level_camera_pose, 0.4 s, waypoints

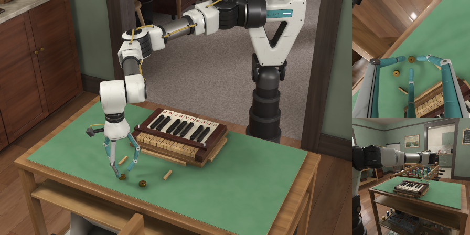R -212 1018 1259, 0 100 0, 22 0 98, 38, tips 0 -25 200, 22 13 200, -22 13 200. Base. Camera 1072, -1 54 84, 100 3 0
R447755565500600500522500598038t500500500i500500500m500500500 B500500500

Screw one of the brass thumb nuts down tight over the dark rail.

R447761565500600500522500598036t500503500i498499500m501499500
